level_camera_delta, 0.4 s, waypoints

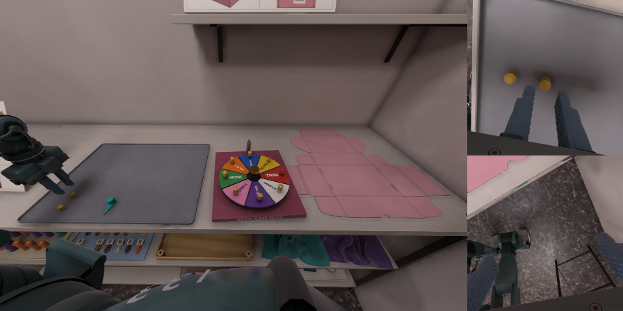R 471 246 118, 0 100 0, 96 0 -27, 110. L -534 389 312, 0 100 0, 4 0 100, 24. Base. Head 16 40. Camera 1298, 0 64 77, 100 0 0

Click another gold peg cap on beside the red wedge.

R500500500 L500540500500500500500 B500500500
